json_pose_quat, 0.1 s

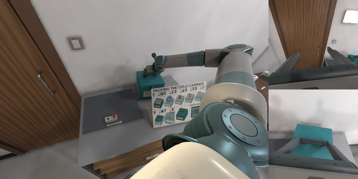R 601 -638 1031, 53 -32 -79, -52 -86 0, 118. L 436 472 1554, 89 -36 -27, -32 -93 20, 128. Base. Head -40 44. Camera 117 -53 1570, 55 -46 -70, -64 -77 0
{"right": {"position": [0.601, -0.638, 1.031], "rotation": [0.086, 0.910, -0.254, 0.315], "gripper": 0.118}, "left": {"position": [0.436, 0.472, 1.554], "rotation": [0.176, 0.795, -0.071, 0.576], "gripper": 0.128}, "base": [0.000, 0.000, 0.000], "head": [-0.694, 0.768]}

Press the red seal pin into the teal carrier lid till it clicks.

{"right": {"position": [0.597, -0.634, 1.051], "rotation": [0.085, 0.911, -0.252, 0.315]}}
